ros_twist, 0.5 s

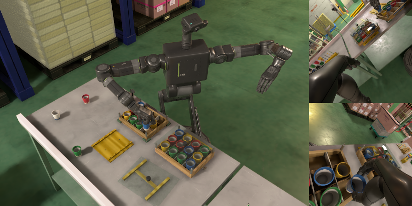R 349 -333 962, 0 -1 -100, 30 96 0, 40, tips 15 18 124, 23 74 125, 7 74 125, -10 42 60, -21 40 55. L 351 399 1118, 0 1 -100, -50 87 0, 96, tips 15 12 123, 21 -106 124, 4 -106 125, -13 -107 122, -28 -104 102. Base. Camera 1637 -460 2265, -74 11 -66, 17 98 -4

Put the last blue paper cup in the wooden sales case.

right_twist: {linear: {x: -0.003, y: -0.003, z: -0.060}, angular: {x: 0.02, y: 0.00, z: 0.02}}
right_gripper: {position: 0.026}
right_thumb: {thumb_x: 0.000, thumb_y: 0.000, thumb_z: 0.000}
right_index: {index_x: 0.000, index_y: 0.000, index_z: 0.000}
right_middle: {middle_x: 0.000, middle_y: 0.000, middle_z: 0.000}
right_ring: {ring_x: 0.000, ring_y: 0.000, ring_z: 0.000}
right_little: {little_x: 0.000, little_y: 0.000, little_z: 0.000}
left_twist: {linear: {x: 0.000, y: 0.000, z: 0.000}, angular: {x: 0.00, y: 0.00, z: 0.00}}
left_gripper: {position: 0.096}
left_thumb: {thumb_x: 0.000, thumb_y: 0.000, thumb_z: 0.000}
left_index: {index_x: 0.000, index_y: 0.000, index_z: 0.000}
left_middle: {middle_x: 0.000, middle_y: 0.000, middle_z: 0.000}
left_ring: {ring_x: 0.000, ring_y: 0.000, ring_z: 0.000}
left_little: {little_x: 0.000, little_y: 0.000, little_z: 0.000}
cmd_vel: {linear: {x: 0.000, y: 0.000}, angular: {z: 0.000}}
